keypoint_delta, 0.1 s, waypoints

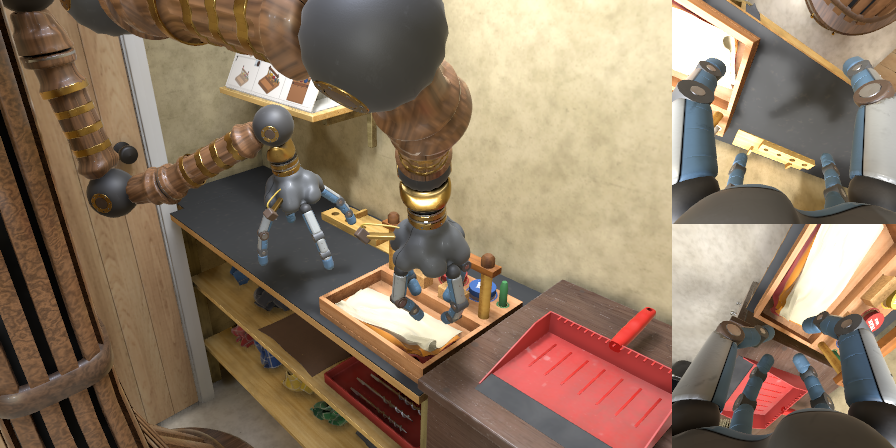R 141 574 806, 10 98 16, 86 -16 49, 47, tips 0 -32 181, 49 0 180, 0 34 180, -36 0 180. L -94 597 1104, 16 98 13, -89 20 -40, 195, tips 0 111 179, 110 0 179, 0 -110 179, -110 0 179. Base. Camera 1531, -2 46 89, 100 5 0

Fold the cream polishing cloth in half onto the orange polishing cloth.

R500501500372524428628476572t500425499i561500499m500576499r427500498 L499500500501501503503499497t500500500i500500500m500500500r500500500 B500500500
